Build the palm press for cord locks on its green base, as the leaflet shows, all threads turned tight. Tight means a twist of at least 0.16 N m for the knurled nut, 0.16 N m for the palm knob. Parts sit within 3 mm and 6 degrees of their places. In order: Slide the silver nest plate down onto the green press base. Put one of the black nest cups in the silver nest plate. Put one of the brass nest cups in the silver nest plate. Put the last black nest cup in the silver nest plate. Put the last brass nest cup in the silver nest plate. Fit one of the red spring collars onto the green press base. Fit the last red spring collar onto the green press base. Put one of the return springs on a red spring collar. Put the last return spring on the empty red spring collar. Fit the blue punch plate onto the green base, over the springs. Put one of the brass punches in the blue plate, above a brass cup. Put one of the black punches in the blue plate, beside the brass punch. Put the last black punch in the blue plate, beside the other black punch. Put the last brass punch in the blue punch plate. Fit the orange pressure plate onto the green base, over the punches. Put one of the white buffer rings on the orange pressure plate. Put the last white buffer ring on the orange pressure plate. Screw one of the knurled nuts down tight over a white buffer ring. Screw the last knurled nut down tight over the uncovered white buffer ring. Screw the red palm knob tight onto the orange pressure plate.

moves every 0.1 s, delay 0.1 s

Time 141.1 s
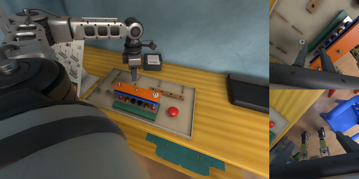C545 R586547265500600500560500420110e605503196 L498594365500600499514499401033e432531340 E553545

L480527523501483500500
L484533517501483500500
L490538510500483500500
L496539505500483500500
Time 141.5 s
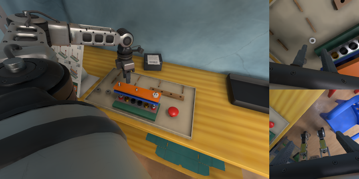C545 R586547265500600500560500420110e605503196 L490607374500600500540500408037e430532339 E553545

L499534502500483500500
L500525500501485500500
L500513500501491500500
L500504500500497500500
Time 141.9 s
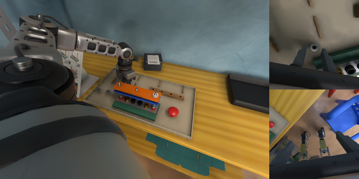C545 R586547265500600500560500420110e605503196 L490620375500600500560500420037e434534341 E553545

hold
hold
L500506499
L500511499
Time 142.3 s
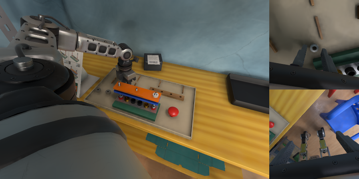C545 R586547265500600500560500420110e605503196 L490621375500600500561500421037e434535341 E553545

L500510499
hold
L500501500
L500500500500500500477
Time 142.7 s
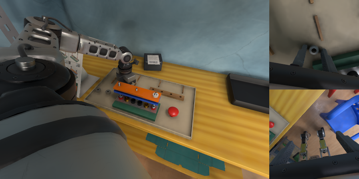C545 R586547265500600500560500420110e605503196 L490624375500600500561500421037e435535342 E553545

hold
L500501500
hold
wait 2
L500486500
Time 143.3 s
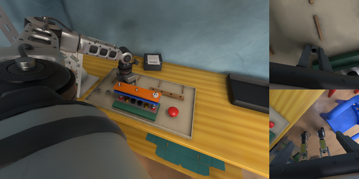C545 R586547265500600500560500420110e605503196 L490624375500600500561500421022e435535342 E553545

L499471498
L499457494
L498449491
L497447486
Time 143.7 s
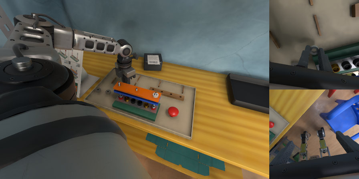C545 R586547265500600500560500420110e605503196 L489613373500600500561500421022e431533339 E553545

L495449481
L491456473
L488466466
L490484468
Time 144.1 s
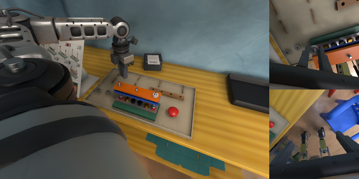C545 R586547265500600500560500420110e605503196 L487591365500600501561500421022e422530333 E553545

L493501475e488501490
L497506486e494503495
hold
hold
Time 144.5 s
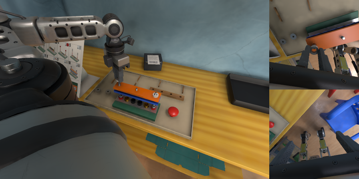C545 R586547265500600500560500420110e605503196 L484588354500600500561500421022e417530328 E553545

hold
L499504500
L499508500
L499514500
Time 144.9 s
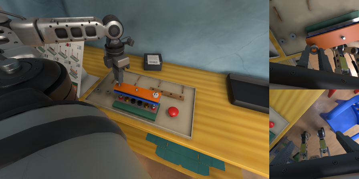C545 R586547265500600500560500420110e605503196 L484589354500600500561500421022e416530328 E553545

L500517500
L501511500
L500504500
hold
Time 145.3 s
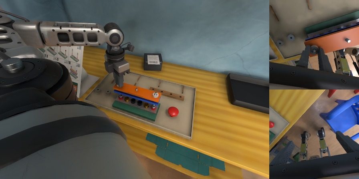C545 R586547265500600500560500420110e605503196 L484595354500600500561500421022e417530328 E553545

hold
L500502500
L500504500500499500511
hold
hold
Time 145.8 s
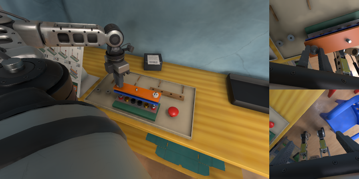C545 R586547265500600500560500420110e605503196 L483595354500600500561500421022e417530328 E553545

hold
L500499500
L500495500
L500491500500499500500
